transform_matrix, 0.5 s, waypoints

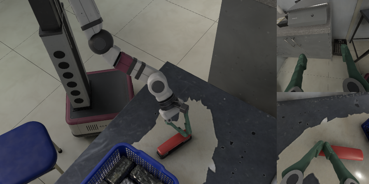R 390 -642 59, 39 -56 -73, -90 -40 -17, 0. L 526 238 240, 72 -46 -52, -51 -86 4, 100. Camera 234 -1150 1064, 1 58 -82, 99 -12 -8
right matrix: 0.199 -0.899 0.391 0.390 -0.726 -0.403 -0.557 -0.642 0.659 -0.173 -0.733 0.059; gripper: 0.000
left matrix: 0.464 -0.514 0.721 0.526 -0.235 -0.857 -0.459 0.238 0.854 0.043 -0.519 0.240; gripper: 0.100

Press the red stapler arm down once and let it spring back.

right matrix: 0.197 -0.907 0.373 0.376 -0.745 -0.386 -0.545 -0.629 0.638 -0.171 -0.751 0.136; gripper: 0.041
left matrix: 0.467 -0.514 0.720 0.529 -0.240 -0.857 -0.456 0.233 0.851 0.040 -0.524 0.241
